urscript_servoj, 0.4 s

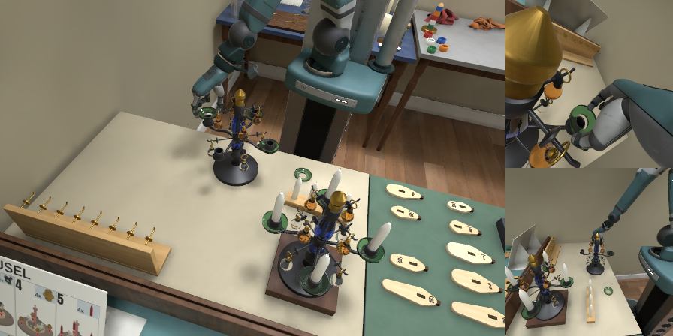R joints 35 9 138 -4 1, 418 -228 194, 0 2 -100, 82 -58 -1, 32, tips 15 15 124, 15 81 125, 6 44 63. Torso joints 651. Base. Camera 1057 202 785, -63 -26 -73, -46 88 8
servoj([0.6035, 0.1657, 2.4141, -0.0719, 0.0164])
rq_move(169)
set_thumb([0.015, 0.015, 0.124])
set_index([0.015, 0.081, 0.125])
set_middle([0.006, 0.044, 0.063])
set_torso([0.651])
set_base([0.000, 0.000, 0.0000])

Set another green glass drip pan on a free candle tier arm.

servoj([0.6058, 0.2192, 2.4186, -0.1257, 0.0170])
rq_move(210)
set_thumb([0.015, 0.030, 0.122])
set_index([0.016, 0.067, 0.124])
set_base([0.000, 0.000, -0.0001])
